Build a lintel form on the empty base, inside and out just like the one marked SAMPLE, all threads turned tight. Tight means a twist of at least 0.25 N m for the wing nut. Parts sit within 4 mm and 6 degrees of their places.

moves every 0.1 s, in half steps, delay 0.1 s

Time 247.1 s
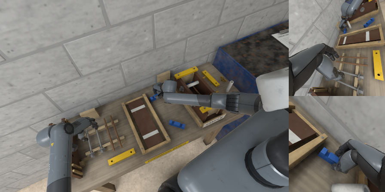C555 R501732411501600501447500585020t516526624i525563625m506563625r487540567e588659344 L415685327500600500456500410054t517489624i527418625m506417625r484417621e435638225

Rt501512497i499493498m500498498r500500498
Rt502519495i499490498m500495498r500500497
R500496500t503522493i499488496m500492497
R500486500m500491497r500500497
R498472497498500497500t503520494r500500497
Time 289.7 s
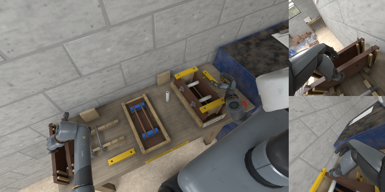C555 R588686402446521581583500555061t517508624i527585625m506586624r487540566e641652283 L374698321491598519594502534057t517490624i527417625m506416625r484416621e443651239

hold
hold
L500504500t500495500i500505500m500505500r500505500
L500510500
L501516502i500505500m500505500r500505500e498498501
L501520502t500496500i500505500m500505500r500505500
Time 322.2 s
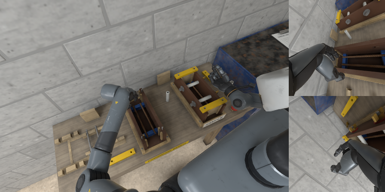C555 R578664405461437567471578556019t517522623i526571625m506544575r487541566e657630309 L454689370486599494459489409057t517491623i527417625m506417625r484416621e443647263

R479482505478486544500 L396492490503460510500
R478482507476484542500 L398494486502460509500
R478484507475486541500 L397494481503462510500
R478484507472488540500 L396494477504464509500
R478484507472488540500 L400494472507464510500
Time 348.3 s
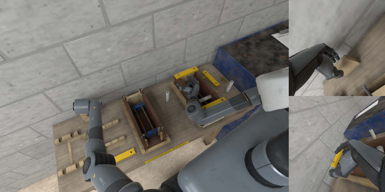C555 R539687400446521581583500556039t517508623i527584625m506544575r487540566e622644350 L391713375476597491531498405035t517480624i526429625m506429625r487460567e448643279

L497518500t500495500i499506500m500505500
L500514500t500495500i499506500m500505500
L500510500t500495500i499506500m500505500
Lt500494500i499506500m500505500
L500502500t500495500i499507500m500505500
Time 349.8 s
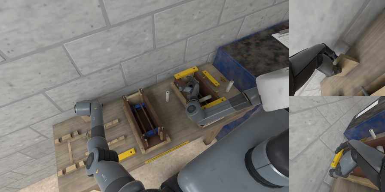C555 R539687400446521581583500556039t517508623i527584625m506544575r487540566e622644350 L391717375476597491531498405012t516470624i524442626m506442624r487460562e450643282

L500498500r500500497
L500494500
L500488500t506466486r500500497
L502474499
L503458498499498498500
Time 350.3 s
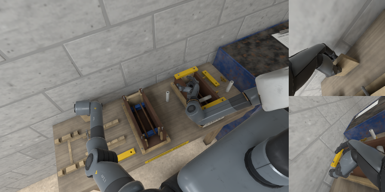C555 R539687400446521581583500556039t517508623i527584625m506544575r487540566e622644350 L391714375476597491531498405012t516470624i524442626m506442625r487459559e449643280

L509438496499496496500r500499498
L520424493498496494500
L535418487496494491500e473496460
L550418483497494490500r500498499e476498461
L565428477497494490500e485506459
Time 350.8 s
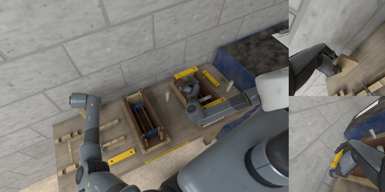C555 R539687400446521581583500556039t517508623i527584625m506544575r487540566e622643350 L398695372483598488535495406012t516470624i524442626m506442625r487458556e443643270

L577436470497494490500
L585446467497494492500
L590454466496496495500
L594462463496498495500
L596468462498498497500
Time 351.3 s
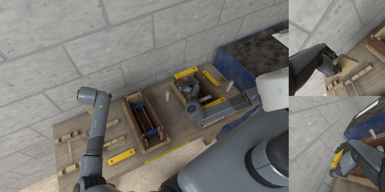C555 R539687400446521581583500556039t517508623i527584625m506544575r487540566e622644350 L422680362489598486539491408012t516470624i524442626m506442625r486457556e442648259

L596474462
L599478459
L599480459498500501500
L602482460
L602486460500502503500
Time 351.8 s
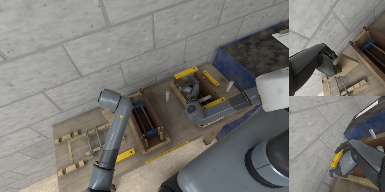C555 R539687400446521581583500556039t517508623i527584625m506544575r487540566e622644350 L448674351488598486539492408012t516470624i524442626m506442625r486457556e447655252

L601490458500502503500
L601492458500502503500e518516494
L600496457499504506500
L600502457500504507500
L598508458500504507500
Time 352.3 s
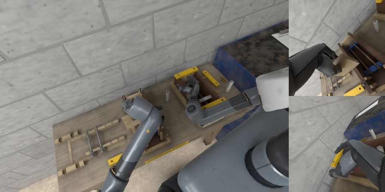C555 R539687400446521581583500556039t517508623i527584625m506544575r487540566e622644350 L478672338482598488537496407012t516470624i524442626m506442625r486457556e453660250

L587512463500504507500
L572516469500504507500
L549514479
L526512488
L511508495
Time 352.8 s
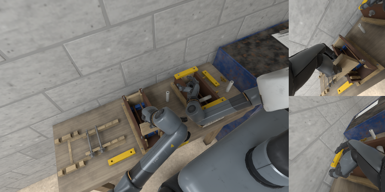C555 R539687400446521581583500556039t517508623i527584625m506544575r487540566e622644350 L492676332477597489535498406012t516470624i524442626m506442625r486457556e458663250

L506504498
hold
hold
hold
hold
Lt507466485
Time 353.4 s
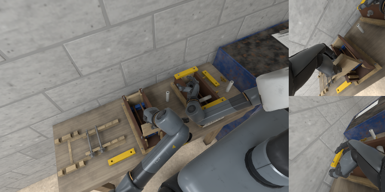C555 R539687400446521581583500556039t517508623i527584625m506544575r487540566e622644350 L492676332478597489535498406012t516470624i524442626m506442625r486457556e458663250

hold
hold
L499502498501500502500
L499506498
L499508498500498500500
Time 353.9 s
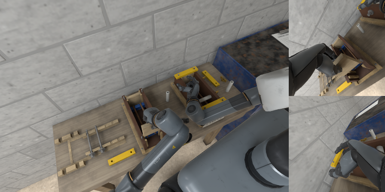C555 R539687400446521581583500556039t517508623i527584625m506544575r487540566e622644350 L492677332477597490535498406012t517470624i525441626m506442624r486457556e458663249

L499508498
L500510500502498499500
L500510500
L499510498502498499500
L499510498502498499500
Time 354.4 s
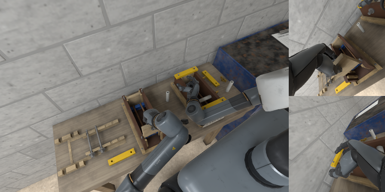C555 R539687400446521581583500556039t517508623i527584625m506544575r487540566e622644350 L492680331478597490537499407012t517470624i525441626m506442624r486457556e458663247

L499510498
L500510500e495496496
L500512500e495496496
L500512500e496498495
L500510500
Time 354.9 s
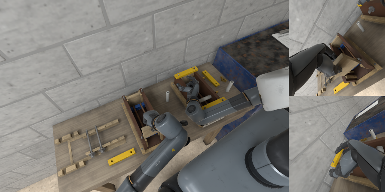C555 R539687400446521581583500556039t517508623i527584625m506544575r487540566e622643350 L492683331478597490537499407012t517470624i525441626m506442624r486457556e458663246

L500508500
L499510498
L499510498
L500508500
hold
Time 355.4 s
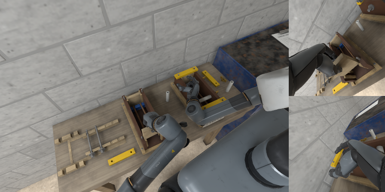C555 R539687400446521581583500556039t517508623i527584625m506544575r487540566e622643350 L492686331478597490537499407012t517470624i525441626m506442624r486457556e457663245

hold
L500500500
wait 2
L500504500
L500512500500498500500
L500524500
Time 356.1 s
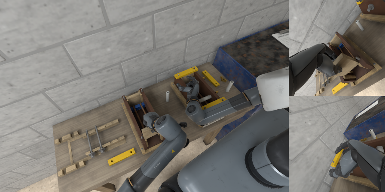C555 R539687400446521581583500556039t517508623i527584625m506544575r487540566e622643350 L492687331478597490538499407012t517470624i525441626m506442624r486457556e458663244

L502534499
L500542500
L500546500
L500546500
L500546500502500499500e498500491
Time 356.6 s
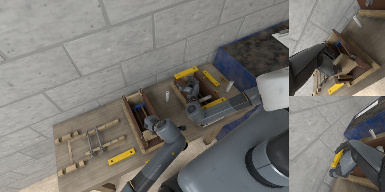C555 R539687400446521581583500556039t517508623i527584625m506544575r487540566e622643350 L492698331479597490538499408012t517470624i524442626m506442624r486457556e459664241

L500544500e497500492
L498540501t505466486e501500494
L500532500e502500496
L500524500500498500500
L500514500
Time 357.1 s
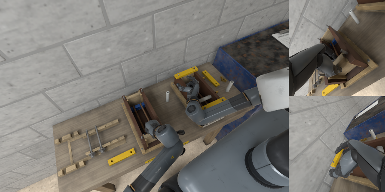C555 R539687400446521581583500556039t517508623i527584625m506544575r487540566e622643350 L492709331479597490538499408012t516470624i524442626m506442624r486457556e459664240

L500506500
hold
hold
Rt500499501i500501501m500500501
Rt500495501i501506501m500500510
Rt500488501i501513501m500512532
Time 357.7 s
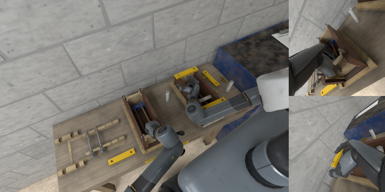C555 R539687400446521581583500556042t517507624i527586626m506544577r487540566e622644350 L492710332479597490539499408012t516470624i524442626m506442624r486457556e459664240

Rt500483499i501515499m500541546
Rt500484498i501513498m500555538
Ri501509497m500550518
Rm500529503
Ri500503499
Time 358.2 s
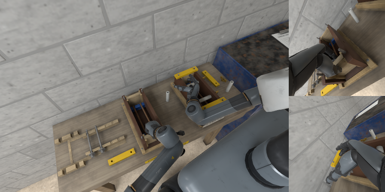C555 R539687400446521581583500556096t517488622i529605624m506602625r487540566e622644350 L492710332479597490539499408012t516470624i524442626m506442624r486457556e459664240

hold
R500498500498500501500t500504501i499490501m500495499 L500504500t504480494i499512496m500509496
R501494502496500505500t500510502i498483502m500489500 Lt500498500i500501500m500501500
R502488503493502508500t500512502m500489500 L500506500t500501500i500499500m500499500
R505480504487506512500t500514501i499489500m500488500 Lt500501500i500498500m500498500
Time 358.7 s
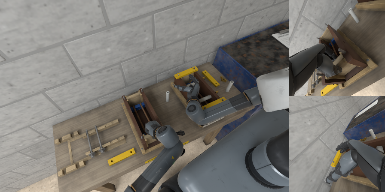C555 R540686400445522581583504555086t517494623i528594625m506599625r487540566e624643350 L492710332479597490539499408014t516472624i525441626m506441625r486457556e459664240

R509476506482508516500t500511500i500496500m500489500 Lt500501499i500498499m500498499
R512470509478510521500t500508500i500496500m500495500 Lt500502500i500498500m500497500
R514468509478512524500t500503500m500496500 L500496500t501506499i501491499m500493500r500501503
R517466510479514525500i500499500m500499500 L500488500t501510499i501487499m500488500r500503506
R523462511479516525500t500507500i500496500m500495500r500500499 L501478502t501513499i502484499m500484500r500502507
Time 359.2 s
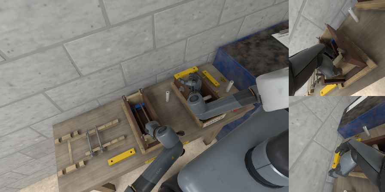C555 R543677402449527581585532543063t517507624i527586625m506587625r487540566e629638349 L492709332479597490539499408029t517478624i525432625m506433625r487458559e459664240

R528460511482518526500t500501500i500499500m500499500r500500501 L502466503499502498500t500512500i501485500m500485500r500502506
R538458514485520523500t500506500i500496500m500495500r500500499 L500454510498504497500t500507500m500490500r500500505
R550454518488520521500t500498500i500502500m500501500r500500501 L492446523495504494500
R565456517492520516500 L476446538494506492500i500499500r500500502
R576464516497516510500 L456452548495510489500e471480531
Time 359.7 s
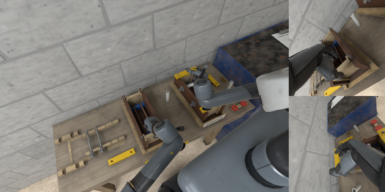C555 R554667406456528585581553524057t517511624i527584625m506584625r487540566e639628347 L491698335482598489536496407054t517489623i527418625m506418625r487459566e457663245

R588474515502510503500 L436464547498510487500e463474520
R594486510508502494500 L417482539501508487500
R598500505514494485500 L405496523505506489500
R594514500515488479500 L401506503508504494500
R592526497515484477500 L398516486512502496500
